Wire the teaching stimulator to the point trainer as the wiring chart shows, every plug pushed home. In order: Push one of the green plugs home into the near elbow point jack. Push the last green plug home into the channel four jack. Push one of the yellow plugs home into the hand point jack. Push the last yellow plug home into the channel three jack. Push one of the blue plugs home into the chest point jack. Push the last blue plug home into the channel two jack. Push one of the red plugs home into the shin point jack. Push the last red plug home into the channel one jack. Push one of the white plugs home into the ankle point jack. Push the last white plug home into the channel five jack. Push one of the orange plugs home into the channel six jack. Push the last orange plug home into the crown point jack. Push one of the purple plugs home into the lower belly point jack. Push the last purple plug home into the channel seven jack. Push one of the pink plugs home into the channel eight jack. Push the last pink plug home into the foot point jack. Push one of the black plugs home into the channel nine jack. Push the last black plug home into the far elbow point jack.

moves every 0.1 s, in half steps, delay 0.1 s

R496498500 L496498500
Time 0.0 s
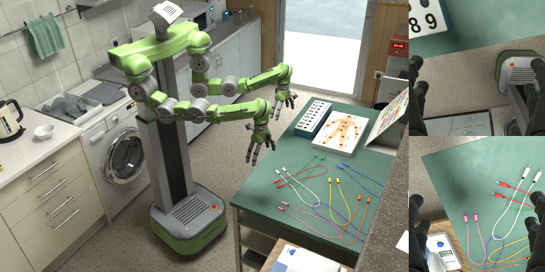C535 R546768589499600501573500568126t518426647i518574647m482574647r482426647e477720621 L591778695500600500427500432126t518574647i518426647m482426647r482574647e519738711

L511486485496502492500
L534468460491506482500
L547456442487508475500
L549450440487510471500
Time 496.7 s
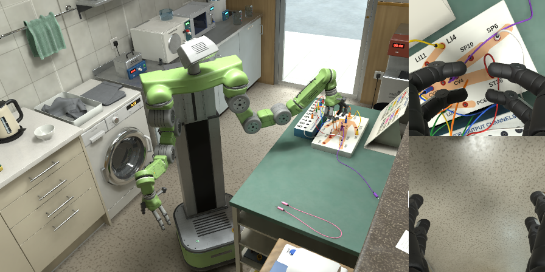C535 R416821551503600503570500428126t518426647i518574647m482574647r482426647e427781621 L664782669529594482410520461022t518519630i518481630m482481631r482519631e585769671

L507504446508534492500
L509506446508534492500
L509508446508536492500
L509508444506536490500
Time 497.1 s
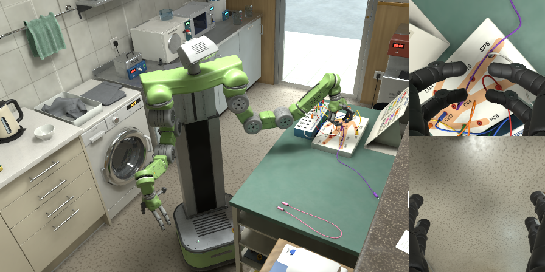C535 R416821551503600504570500428126t518426647i518574647m482574647r482426647e427781621 L666783657529594480404527488022t518519630i518481630m482481631r482519631e587771665

L509508442506536490500
L509508442508536490500
L509508442508536490500
L507508446508532490500
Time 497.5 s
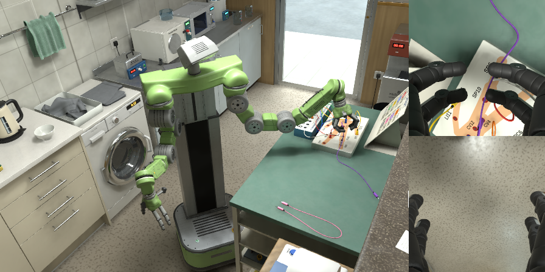C535 R416821551503600504570500428126t518426647i518574647m482574647r482426647e427781621 L668786643529593478407533517022t518519630i518481630m482481631r482519631e589774659

L504504466504520494500
hold
hold
hold
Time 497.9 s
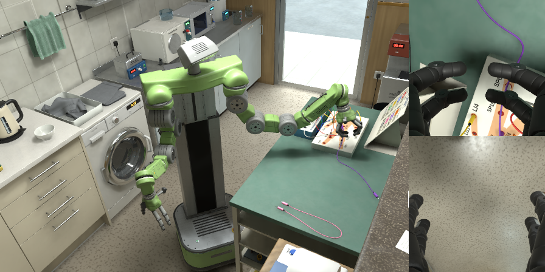C535 R416821551503600504570500428126t518426647i518574647m482574647r482426647e427781621 L669787637529593477411535529022t518519630i518481630m482481631r482519631e590775657

hold
L501504474504514496500
L507510448508530492500
L509512438508536490500
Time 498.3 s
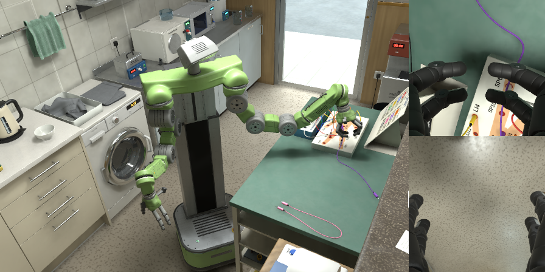C535 R416821551503600503570500428126t518426647i518574647m482574647r482426647e427781621 L670788633529593477414536537022t518519630i518481630m482481631r482519631e591776654

L509512440509536488500
L507510442509534488500
L505510442509534488500
L505512442509536488500
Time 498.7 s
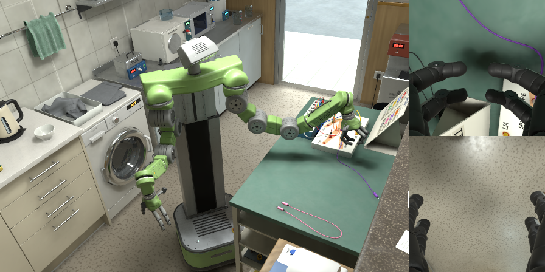C535 R416821551503600504570500428126t518426647i518574647m482574647r482426647e427781621 L672791620530592475430539561022t518519630i518481630m482481631r482519631e591777648

L507512444509536488500
L507512444509534488500
L505512444509534488500
L505512446509536488500
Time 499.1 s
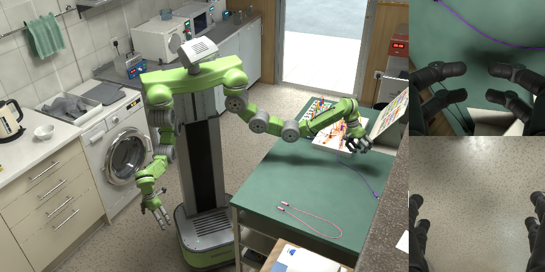C535 R416821551503600504570500428126t518426647i518574647m482574647r482426647e427781621 L674795605530592473456538581022t518519630i518481630m482481631r482519631e592776642

L503512448509536488500
L502512450509534488500
L502512450509534488500
L502512452509534486500
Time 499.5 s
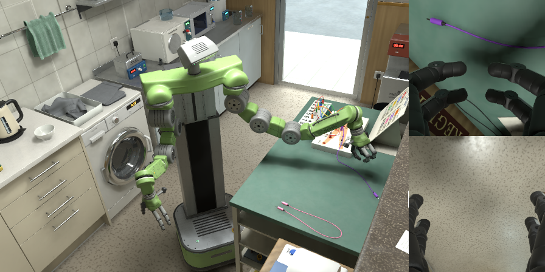C535 R416821551503600504570500428126t518426647i518574647m482574647r482426647e427781622 L675798593530591472483534592022t518519630i518481630m482481631r482519631e592775636

L502512456509534486500
L502512458509534488500
L500512460509534488500
L500512462509534486500
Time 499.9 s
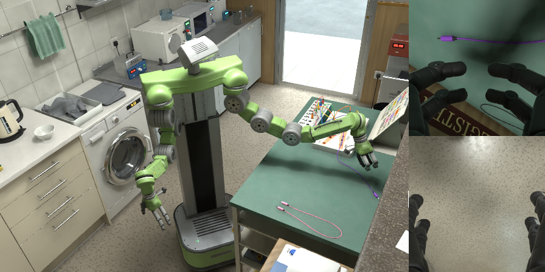C535 R416821551503600504570500428126t518426647i518574647m482574647r482426647e427781622 L676801585530591470507529595022t518519630i518481630m482481631r482519631e592773632

L500512464509534486500
L498510466509534486500
L498510468509534486500
L497512474509534486500
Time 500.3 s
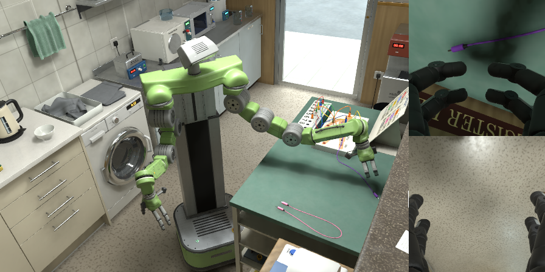C535 R416821551503600504570500428126t518426647i518574647m482574647r482426647e427781622 L676805575531590469538519591022t518519630i518481630m482481631r482519631e592772629

L497510476509534486500
L495512480509534486500
L495510484509534486500
L495512488509534486500
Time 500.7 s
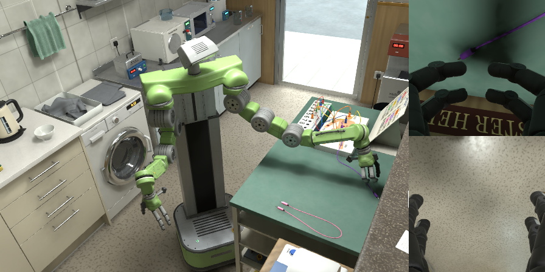C535 R416821551503600504570500428126t518426647i518574647m482574647r482426647e427781622 L676807571531589467559509580022t518519630i518481630m482481631r482519631e591772627

L495510490509532486500
L494508496506520492500
hold
hold
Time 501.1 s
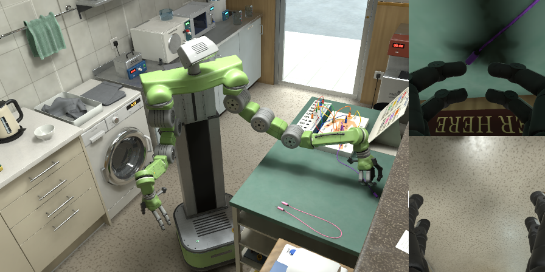C535 R416821551503600504570500428126t518426647i518574647m482574647r482426647e427781622 L676810569531589466574500568022t518519630i518481630m482481631r482519631e590773627

L498496502
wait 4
L498496502
hold
hold
hold
B497502496
B489508485
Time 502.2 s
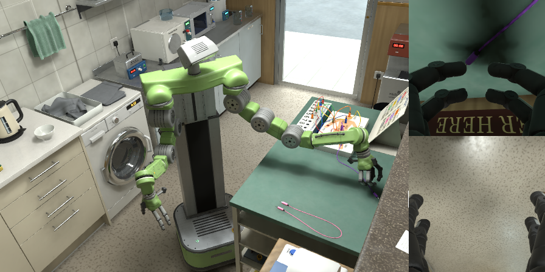C535 R415821551503600504569501428126t518426647i518574647m482574647r482426647e427781622 L675809568531589466574500568022t518519630i518481630m482481631r482519631e590773627

B479517469
B469526455
B462533445
B457537438
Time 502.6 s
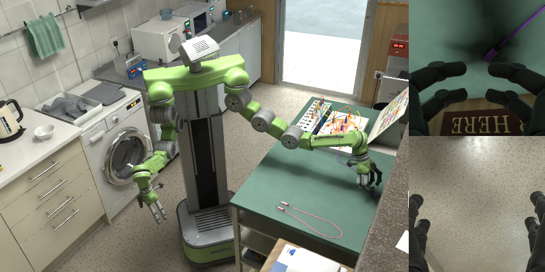C535 R408821570504600503562500421126t518426647i518574647m482574647r482426647e428780643 L669809560528589463580500560022t518519630i518481630m482481631r482519631e591773627

B456539435
B458538436
B462533443
B469526454
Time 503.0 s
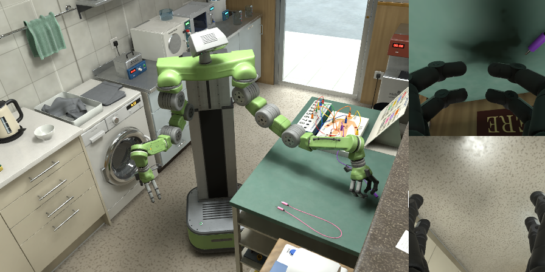C535 R403821607504600502545500411126t518426647i518574647m482574647r482426647e436781673 L657809546519589458590501543022t518519630i518481630m482481631r482519631e593772626

B478518467
B489509483
hold
hold
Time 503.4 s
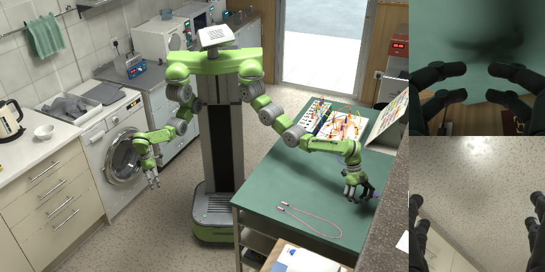C535 R403821622504600502538500407126t518426647i518574647m482574647r482426647e439781683 L651809541516589456594501535022t518519630i518481630m482481631r482519631e593773626

hold
hold
hold
hold
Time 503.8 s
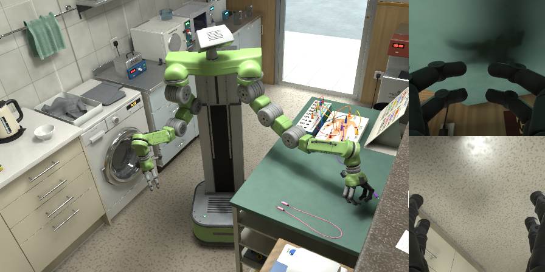C535 R402821621504600502538501407126t518426647i518574647m482574647r482426647e439781683 L650809540516589457594500535022t518519630i518481630m482481631r482519631e593773626

hold
hold
hold
L502496506
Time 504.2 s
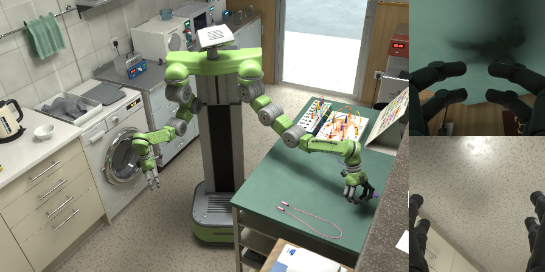C535 R402821621504600502538501407126t518426647i518574647m482574647r482426647e439781683 L650809540516589457594500535022t518519630i518481630m482481631r482519631e593773626

L523486525500506500500
L544476544500510500500
L559478557500512500500
L569486564498512500500
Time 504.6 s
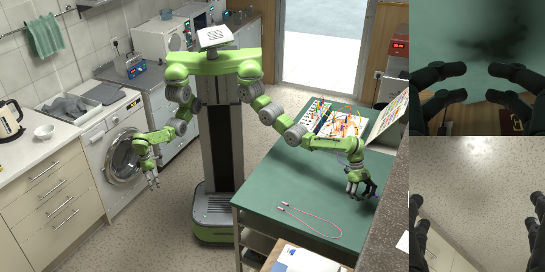C535 R402821621504600502538500407126t518426647i518574647m482574647r482426647e439781683 L657807547514589456595500531022t518519630i518481630m482481631r482519631e599771630

L573494566498510500500
L569502566500510500500
L559512557500510498500
L548518546500510498500
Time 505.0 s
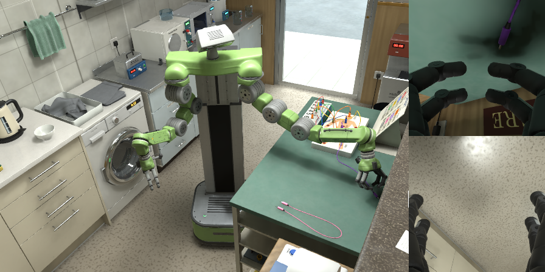C535 R402821621504600502538500407126t518426647i518574647m482574647r482426647e439781683 L673807560510588454597500522022t518519630i518481630m482481631r482519631e608766637

L527514529
hold
hold
hold
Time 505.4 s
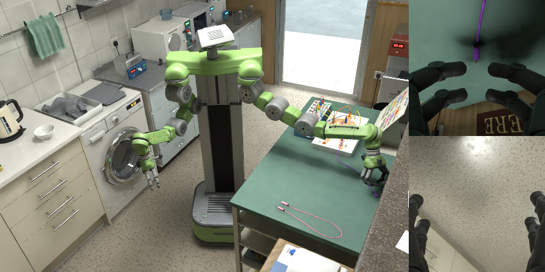C535 R402821621504600502538500407126t518426647i518574647m482574647r482426647e439781683 L678809565509588454598500519022t518519630i518481630m482481631r482519631e610764638

hold
L500518490486500497500
L503538480472502495500
L503544484470502495500
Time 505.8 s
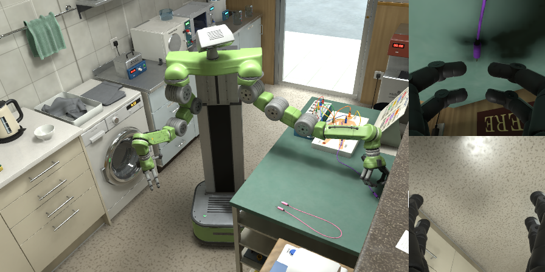C535 R402821621504600502538500407126t518426647i518574647m482574647r482426647e439781683 L678812563510585448598500519022t518519630i518481630m482481631r482519631e609769640

L502534490470500495500
L500532496472500495500
L498528500476500495500
L498514502486500495500
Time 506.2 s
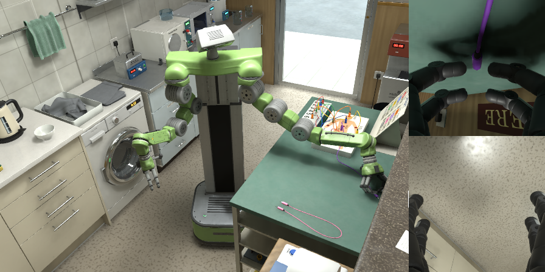C535 R402821621504600502538500407126t518426647i518574647m482574647r482426647e439781683 L679820560512572432598500518022t518519630i518481630m482481631r482519631e606778645

L500502504494500498500
hold
L498502502i500500501
Lt500497501i500502501m500503500r500497500
